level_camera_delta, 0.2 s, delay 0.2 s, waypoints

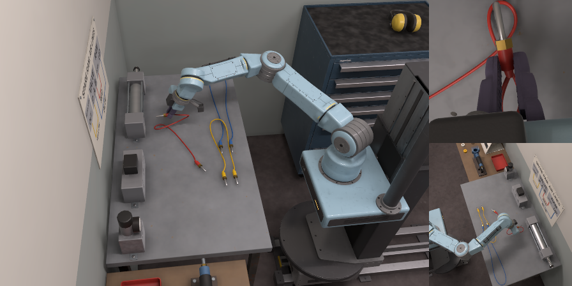R -151 1061 1134, -46 89 1, -22 -13 97, 12. Camera 1143, 1 73 68, 100 -2 0

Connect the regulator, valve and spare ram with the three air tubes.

R486509505501511501488
